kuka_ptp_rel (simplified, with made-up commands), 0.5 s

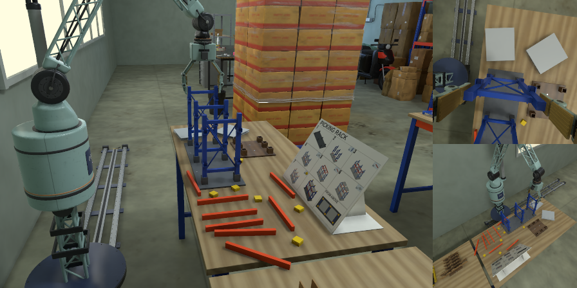R joints -10 27 109 0 44 -76, 712 117 300, 0 0 -100, 100 -8 0, 157. Torso joints 221. Base. Camera 294 -1469 658, 28 89 -37, 96 -29 1

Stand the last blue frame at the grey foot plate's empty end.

PTP_REL {A1 0.02, A2 1.25, A3 0.85, A4 0.01, A5 -2.09, A6 -0.03}
GRIP(146.5)
